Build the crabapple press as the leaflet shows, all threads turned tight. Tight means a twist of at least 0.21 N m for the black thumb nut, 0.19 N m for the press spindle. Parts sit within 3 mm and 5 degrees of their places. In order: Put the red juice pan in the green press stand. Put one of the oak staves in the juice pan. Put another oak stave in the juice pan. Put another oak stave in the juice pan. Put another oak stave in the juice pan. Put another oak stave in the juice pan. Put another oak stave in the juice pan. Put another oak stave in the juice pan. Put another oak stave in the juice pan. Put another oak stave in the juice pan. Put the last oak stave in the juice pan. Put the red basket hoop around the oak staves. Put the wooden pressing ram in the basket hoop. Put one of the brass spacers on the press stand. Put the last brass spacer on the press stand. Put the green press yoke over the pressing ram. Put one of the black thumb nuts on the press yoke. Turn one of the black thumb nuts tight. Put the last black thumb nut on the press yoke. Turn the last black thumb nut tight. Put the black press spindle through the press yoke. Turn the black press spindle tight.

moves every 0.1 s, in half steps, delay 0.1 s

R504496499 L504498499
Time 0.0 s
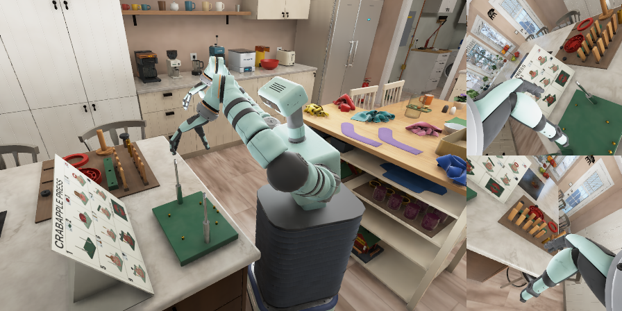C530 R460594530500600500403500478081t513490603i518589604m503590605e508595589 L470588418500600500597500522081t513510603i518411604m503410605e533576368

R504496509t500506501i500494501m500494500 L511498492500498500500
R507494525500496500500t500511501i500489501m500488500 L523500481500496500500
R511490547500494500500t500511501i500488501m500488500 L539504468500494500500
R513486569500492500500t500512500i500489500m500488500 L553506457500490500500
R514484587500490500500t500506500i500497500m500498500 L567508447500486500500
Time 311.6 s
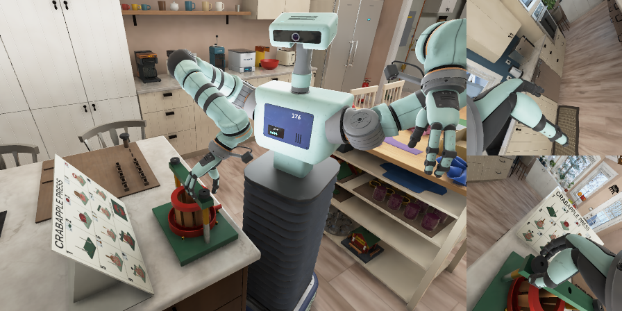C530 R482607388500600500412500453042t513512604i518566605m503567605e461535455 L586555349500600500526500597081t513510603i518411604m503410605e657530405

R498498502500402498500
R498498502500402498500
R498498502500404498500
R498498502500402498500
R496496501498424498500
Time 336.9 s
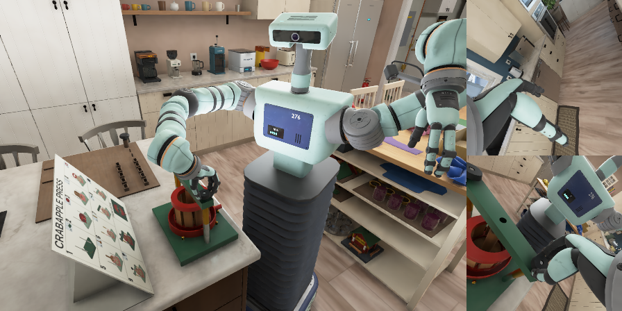C530 R482608388499600500578500562022t514522604i518558606m503555605e461562442 L586555349500600500526500597081t513510603i518411604m503410605e657531405

R500498502500540498500t500506498i500494498
Rt500505499i500495499m500498499
Rt501503499i500495499
Rt501506499i499494499
Rt500503500i499497500m500499500
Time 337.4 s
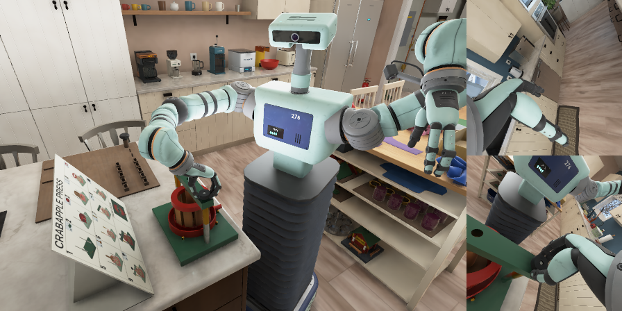C530 R482608388500600501595500530024t513520604i519558606m503556605e453570449 L587555350500600500526500597081t513510603i518411604m503410605e657531405

Rt499500500i500500499m500501500
Rt499499500i500501500
Rt500499500i500502500m500502500
Rt500498500i500502500m500503500
Rt500497500i500503500m500503500
Rt500493500i500506500m500509500
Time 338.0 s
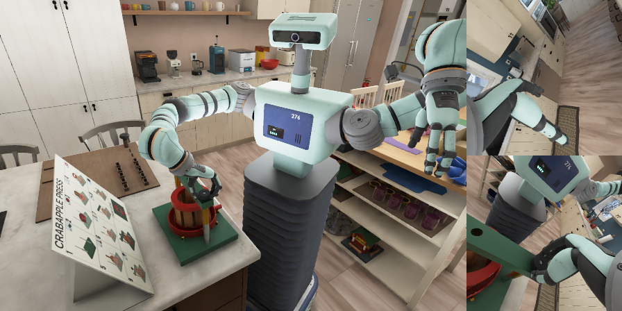C530 R482608388500600501595500531028t513519605i518560606m503558605e453570449 L586555349500600500526500597081t513510603i518411604m503410605e657531405

R499496504
hold
hold
Ri499501500
hold
R501498504500478500500
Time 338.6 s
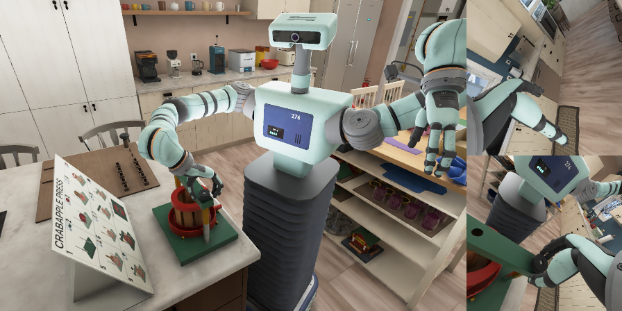C530 R482608388500600501595500531042t513512605i518566606m503567605e453570449 L586555349500600500526500597081t513510603i518411604m503410605e657531405

R501498504498436500500
R501496504498410500500
R502496502500402502500
R502496502500402502500
R501494504498402500500
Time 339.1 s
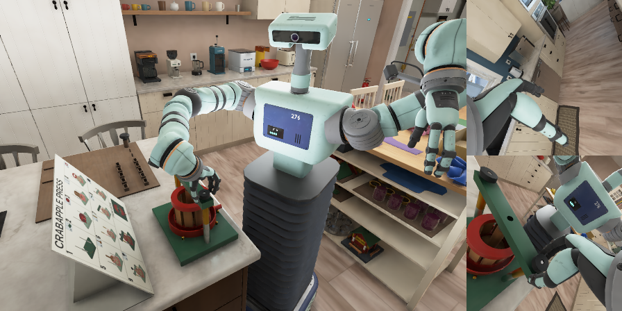C530 R482608388500600500562500579042t513512605i517567606m503567605e466560439 L586555349500600500526500597081t513510603i518411604m503410605e657531405

R499494506498400500500
R497496507500400502500
R497498507500400502500
R499498504500402500500
R501496504500402500500
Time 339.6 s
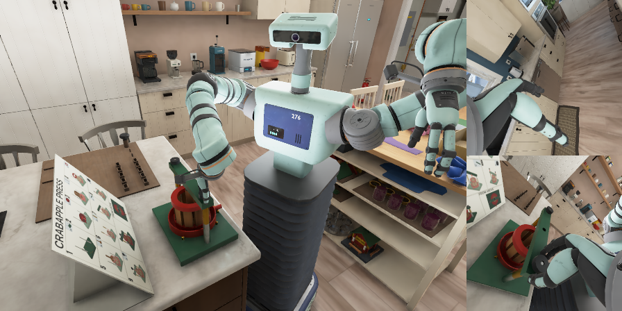C530 R482608388500600500464500593042t513512605i517567606m503567605e479548435 L586555350500600500526500597081t513510603i518411604m503410605e657531405

R501496504500402500500e480468524
R499496504500402500500
R499498504500402498500
R499498504500404498500
R499496504498404500500
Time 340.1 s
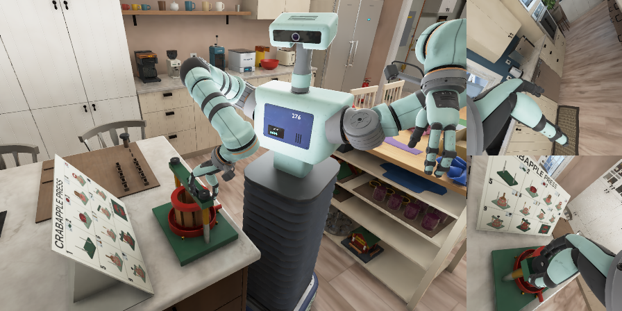C530 R482608388500600500403500526042t513512605i517567606m503567605e473538442 L587555349500600500526500597081t513510603i518411604m503410605e657530405

R498496502500402500500e446490549
R498498502500402498500
R499498504500426498500
R499498504500466500500
hold
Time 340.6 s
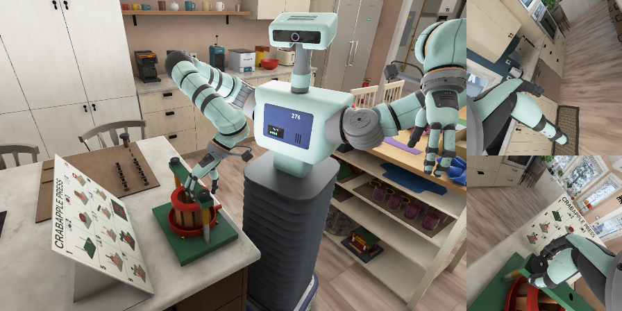C530 R482608388500600500413500450042t513512605i517567606m503567605e460536455 L586555350500600500526500597081t513510603i518411604m503410605e657530405

hold
hold
hold
Rt499505500i500495500m500494500
Rm500490500
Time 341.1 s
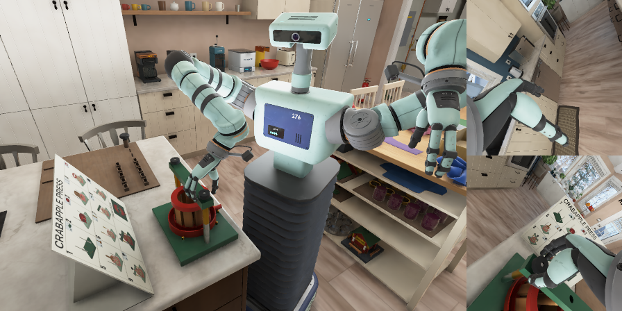C530 R482608388500600500415500448042t513512605i517567606m503567605e459536456 L587555349500600500526500597081t513510603i518411604m503410605e657530405

Rt500505500i500494500m500495500
Rt500505500i500494500m500495500
Rt500505500i500495500
hold
Rt501508498i500493498m501498499
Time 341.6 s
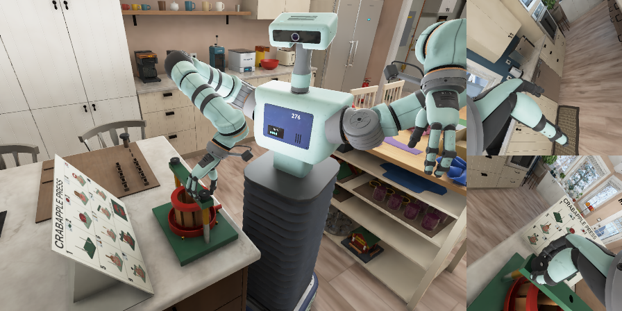C530 R482608388500600500415500448027t512518605i517559606m503558605e459536456 L587555349500600500526500597081t513510603i518411604m503410605e657530405

Rt503525492i500482494m501492497
R499498504500522500500t505538483i499474489m501487495
R501496504500566500500t504535484i499476490m500489495
R500496502498596500500t504534485m500490496
R500496502498604500500t506528489i492482493m500492497
R501496504500604500500t506521494i497485496m501495499
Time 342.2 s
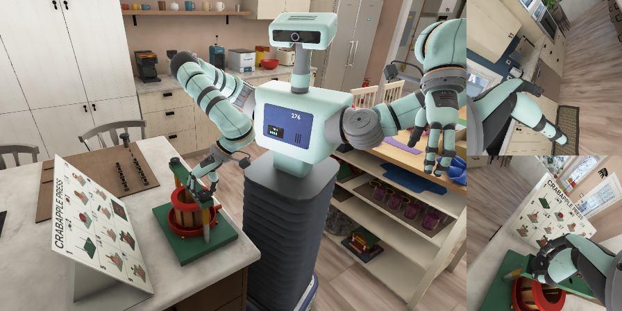C530 R482608388500600500401500488021t510521604i520556605m503555604e467536449 L587555350500600500526500597081t513510603i518411604m503410605e657530405

R501496504500604500500t506514496i500489497m501497499
R501496504500606500500t505510498i500491498m501498500e535536461
R501496504500606500500t505507499i500493498m501499500
R500496502500604500500t504506499i499494499
R500496500500604502500t503505499i499495499m500499500
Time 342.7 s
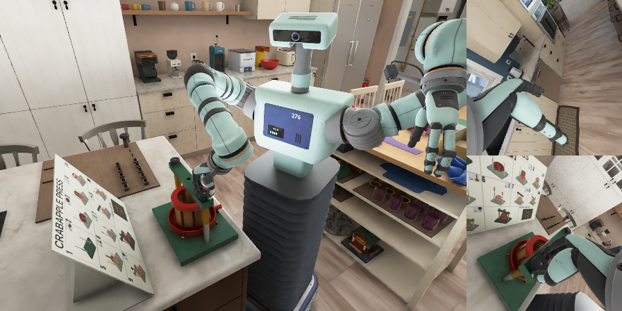C530 R482608388500600500436500577024t512520604i518557606m503555605e477543438 L586555350500600500526500597081t513510603i518411604m503410605e657530405

R500498502500604500500t502504499i499495499m500499500
R500498502498604500500t502502500i499495499m500499500
R498498502500604500500t501502500
R498498502500604500500t501505499i500492498m500498499e437556524
R498500502500604500500t501507499
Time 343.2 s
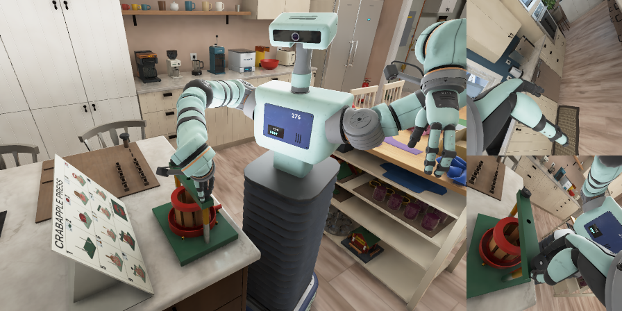C530 R482608388500600500529500596025t513520605i518558606m503556606e474554436 L586555350500600500526500597081t513510603i518411604m503410605e657530405

R496500503500606500500i500493498
R498498502500606500500i499493498
R499498504498606500500t501508498i499492498
R499498504498582498500t502509498
R499496504498540498500
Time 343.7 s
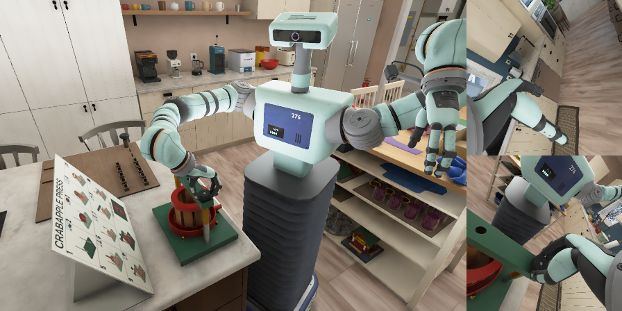C530 R482608388499600501596501528024t512520605i518557605m503555605e453571450 L586555349500600500526500597081t513510603i518411604m503410605e657530405

Rt503510498i499491498m500498500
hold
Rm500497499
Rt501505499i500495499m500499499
Rt499500500i501500500m500501500
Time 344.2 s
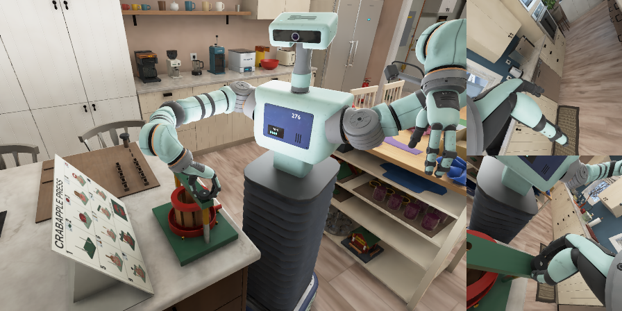C530 R482608388500600500599500510024t512520604i517557606m503555605e449574453 L587555349500600500526500597081t513510603i518411604m503410605e657530405

Rt500499500i500501500m500502500
Rt500498500i500502500m500502500
Rt500498500i500502500m500503500
Rt500497500i500503500m500503500
Rt501493500i500508500m500509500
Rt501495500
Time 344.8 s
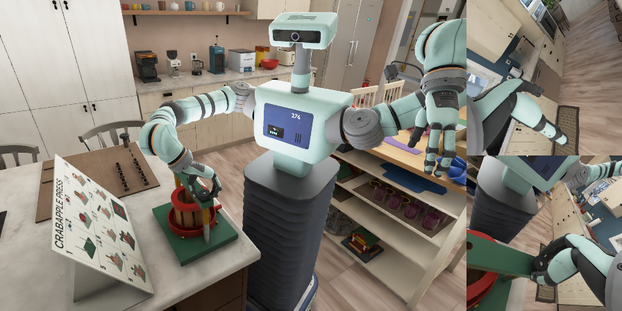C530 R482608388500600500599500511030t512517605i518560606m503559605e449574453 L586555349500600500526500597081t513510603i518411604m503410605e657530405

Ri500505499
hold
hold
hold
R498498502500476500500
R500498502500432500500
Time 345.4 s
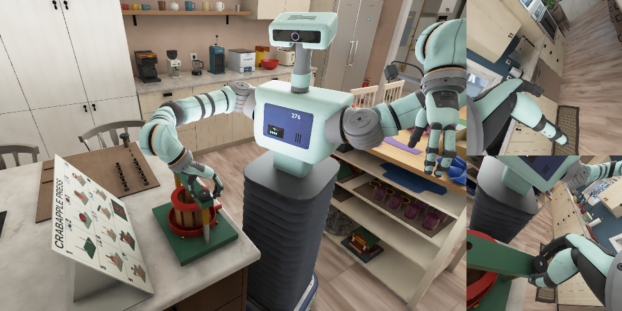C530 R482608388500600500599500511042t512512605i518567605m503567605e449574453 L586555349500600500526500597081t513510603i518411604m503410605e657530405

R502498502500402500500
R502496502500392500500
R503494504500390500500
R503494504498390500500
R501494506498390502500
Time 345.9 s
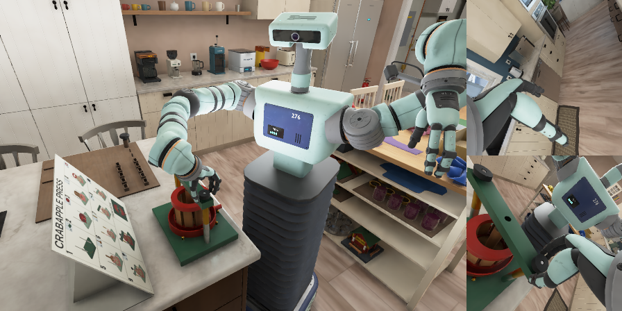C530 R482608388500600500557500582042t512512605i518567605m503567605e467559439 L587555349500600500526500597081t513510603i518411604m503410605e657530405

R497496507500392502500
R497496507500392502500
R499496504500390500500
R499498504500390500500
R499498504500392500500e479464528
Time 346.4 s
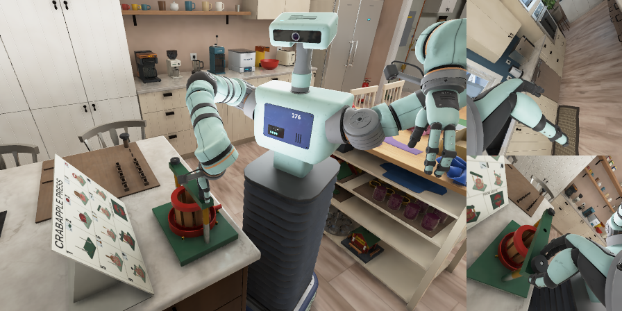C530 R482608388500600500459500591042t512512605i518567605m503567605e479546436 L587555349500600500526500597081t513510603i518411604m503410605e657530405

R499496504500392500500
R499496504500392500500
R501496504500418500500
R501496504498462498500
hold
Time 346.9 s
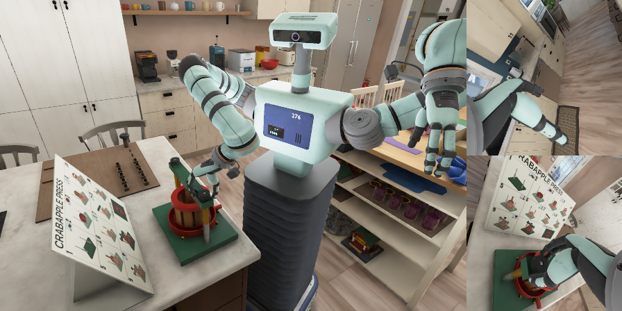C530 R482608388500600500402499518042t512512605i518567605m503567605e471537444 L586555350500600500526500597081t513510603i518411604m503410605e657530405

hold
hold
R501498504t500506500i500495500m500495500
Ri500489500m500489500
Rt500506500i500488500m500489500
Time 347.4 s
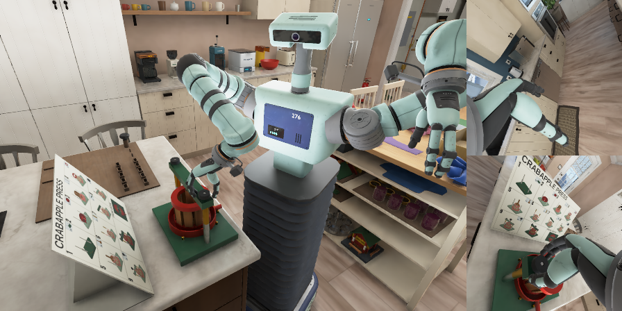C530 R482608388500600500401500514042t512512605i518567605m503567605e470536445 L587555349500600500526500597081t513510603i518411604m503410605e657530405

Rt500505500i500496500m500495500
Rt500504500i500501500m500497500
Rt501508498i499494499m501498499
Rt503525492i499482495m501491497
Rt504533486i499476491m501488495
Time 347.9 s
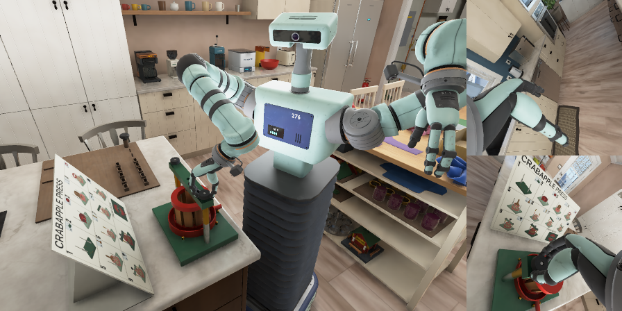C530 R482608388500600499401500514025t513520604i518559605m503557605e470536445 L587555349500600500526500597081t513510603i518411604m503410605e657530405

R498498502500522500500t504531487
R498498502500562500500t504532486i498476491m500487495
R500496502500588500500t505534485i498476491
R500496502500596500500t506536484i499475490m500487495e530536464
R500498502500596500500t506535484
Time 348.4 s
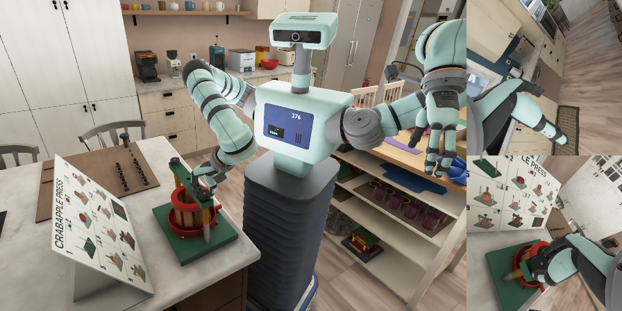C530 R482608388500600500419500559022t511521604i521556605m503555605e475539441 L587555349500600500526500597081t513510603i518411604m503410605e657530405

R500498502500598500500t508531487i495480492m501488495
R503496504500598500500t507524492i500483495m501491497
R505498503500598500500t506518495i501487496m502494498
R502498502500596500500t507514497i499490497m501495498
R502498502500596500500t507510498i499492498m500495498
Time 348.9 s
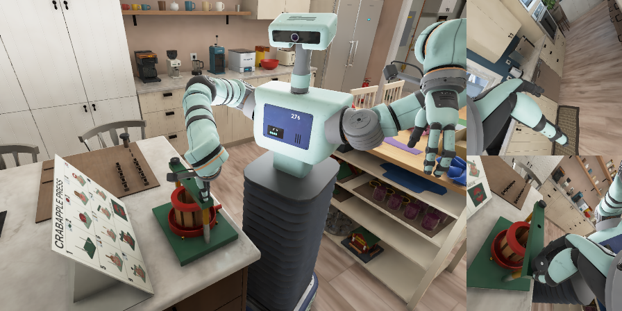C530 R482608388500600500498500600024t509521604i519557606m503557606e478549435 L586555349500600500526500597081t513510603i518411604m503410605e657531405

R502498502500576500500t507508498i498493498m500495498
R506498501500538500500t506512497i498491497m500490497
Rt507520494i498488496m500487495
Rt508531488i498481493m500483494
Rt509540480i498475489m501480492
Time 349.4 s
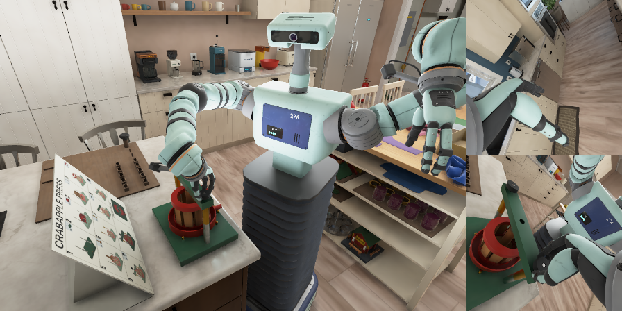C530 R481608389500600500541500591023t511521604i519554605m503559606e472555437 L586555350500600500526500597081t513510603i518411604m503410605e657531405

R510496498500518500500t509540479i497475488m501480491
R510498498500552500500t508538481i497477489m501481492e463534517
R510496498498556500500t508533485i498480491m500484494
R508496499498532500500t508528489i496484494m501486495
Rt510521493i495488496m501488496
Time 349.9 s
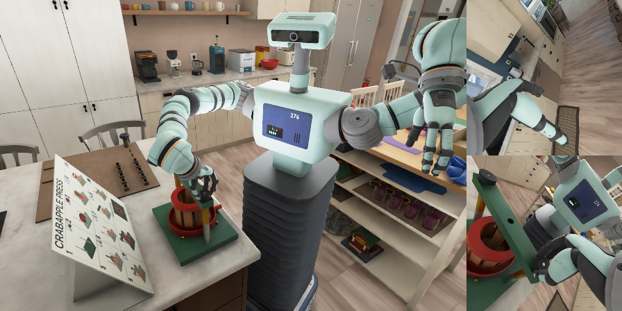C530 R481608389499600501564500577021t509522604i522553605m503558606e465560440 L586555350500600500526500597081t513510603i518411604m503410605e657530405

Rt511515496i496492498m500490497
Rt510511497i497495498m500491497
Rt500504499i498498499m500496499
Rt492498500i501501500m501500500
Rt492497500i501501500m501501500
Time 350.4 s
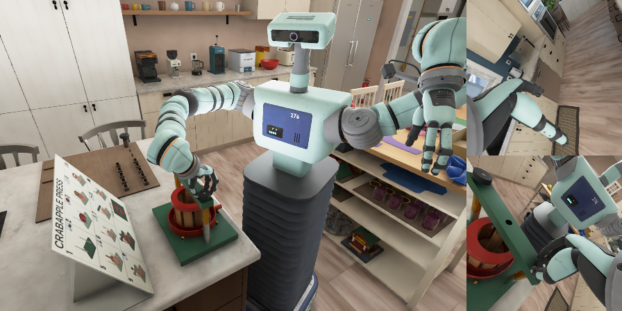C530 R481608389500600501567500574020t517523604i520554605m503559606e464561440 L586555350500600500526500597081t513510603i518411604m503410605e657530405

Rt493497500i500502500m501502500
R507498497t495498500i500501500m500503500
Rt497498500i500501500m500504500
Rt500493500i499507500m500507500
Rt502491500i498511499m500507499
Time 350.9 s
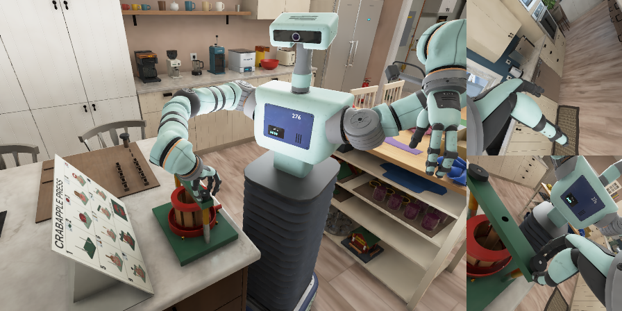C530 R483608388499600501567500574030t510518604i521559606m503563606e465561440 L587555349500600500526500597081t513510603i518411604m503410605e657530405

Rt502493500i497510499m500504499
Rt502497500i498505500
Ri499500500
Rt501500500
hold
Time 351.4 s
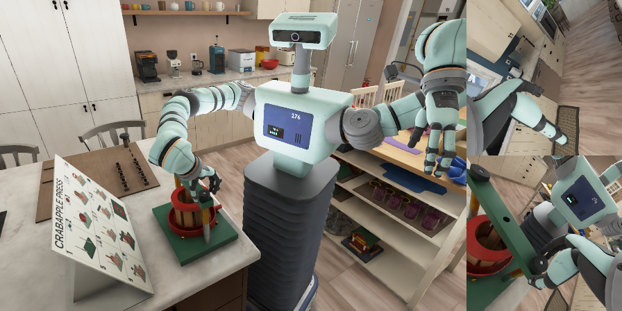C530 R482608388499600500567500574045t512511604i518568605m503568605e464561440 L586555349500600500526500597081t513510603i518411604m503410605e657530405

hold
Rt501501500
Ri499499500m500499500
R499498504500494500500
R501498504500460500500t500501500
R501496504500426500500
R503494506500412500500
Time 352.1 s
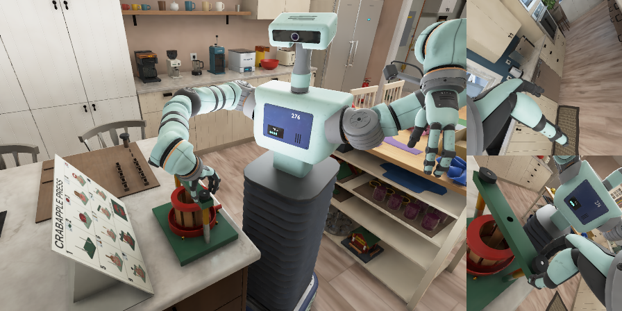C530 R482608388500600500557500582043t513511604i517567605m503567605e467559439 L586555350500600500526500597081t513510603i518411604m503410605e657530405

R503496506500408500500
R499498506500408500500
R497496507500414500500
R497496505500446500500
hold
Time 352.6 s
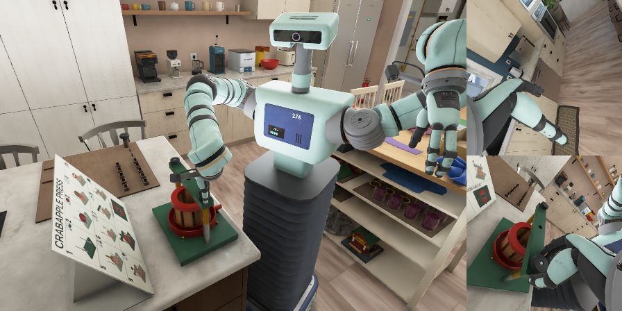C530 R482608388500600500477500597042t513512604i517567605m503567605e478548435 L587555349500600500526500597081t513510603i518411604m503410605e657530405

hold
hold
hold
hold
R501496506
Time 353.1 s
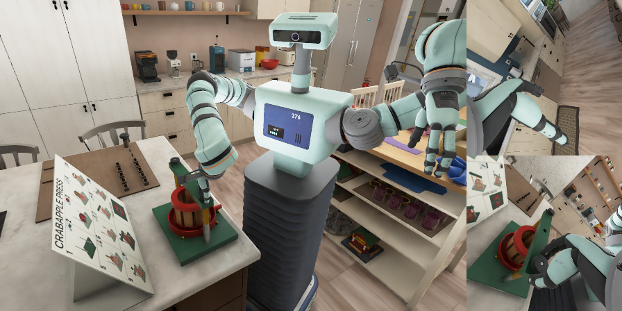C530 R482608388499600500469499595042t513512604i517567605m503567605e479547435 L586555349500600500526500597081t513510603i518411604m503410605e657530405

hold
hold
hold
Rt500503500i500498500m500497500
Rt500508500i500492500m500492500
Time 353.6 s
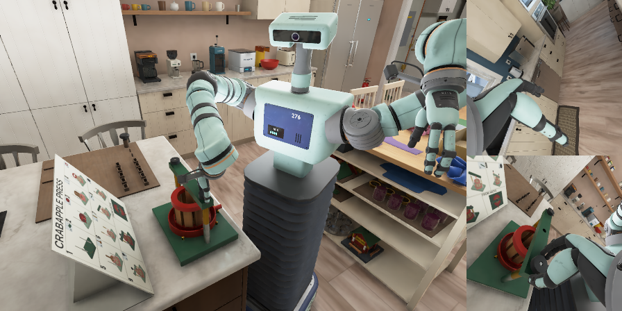C530 R482608388500600500469500595042t513512604i517567605m503567605e479547435 L586555349500600500526500597081t513510603i518411604m503410605e657530405

Rt500506500i500493500m500494500
Rt501512498i500493499m500496499
Rt500500501i500499500m500498500
Rt500498500i500497500m500495500
Ri500502501
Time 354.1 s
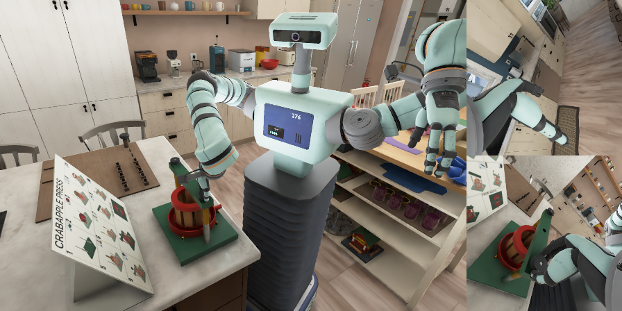C530 R482608388500600500469499595028t513519604i517560605m503560605e479547435 L587555349500600500526500597081t513510603i518411604m503410605e657530405

Rt500506499i500498500m500499500
Rt502525493i500487496m500495497
Rt504539483i500476491m500490495
R501498504500508500500t504534485i500479492
R499496504498544500500t504536482i499476490m501490496
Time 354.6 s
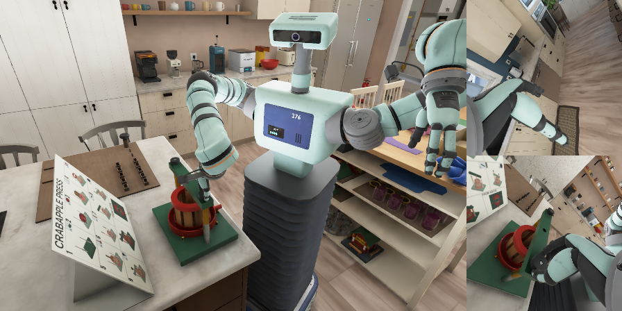C530 R483608388500600500470499595021t513522604i519558605m503555604e479547435 L587555349500600500526500597081t513510603i518411604m503410605e657530405

R497496505498584500500t505539479i497473488m501490496
R499498504500602498500t507540477
R499498504500598498500t510537480i494476489e452550513 Le499502496
R501496504500562500500t515531485i495481492m500489496
R505496503500524500500t520526489i496485494m500489496
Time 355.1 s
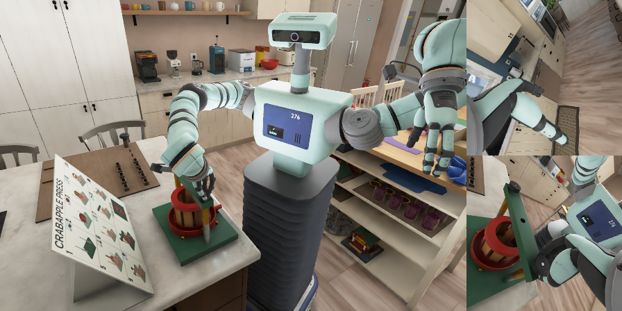C530 R481608389500600500542500591017t498526601i519554604m504558604e471555437 L586555350500600500526500597081t513510603i518411604m503410605e657530405

Rt525522492i498489496m500493498
R508496499t525518495i497492498m500495499
Rt515513497i498494498m499497499
Rt503505500i499495499m500499500
Rt492500499i501497499m500503501
